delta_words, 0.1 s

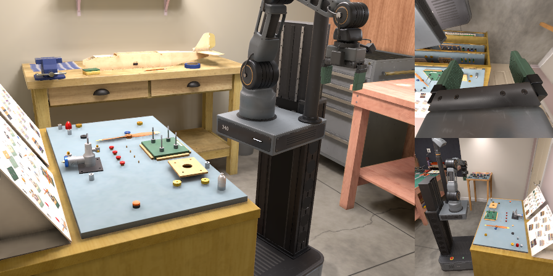R 396 243 1156, 0 100 0, 64 0 -77, 94. Base. Camera 550, 1 34 94, 100 -2 0

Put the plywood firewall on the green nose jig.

R right 0 B513499441
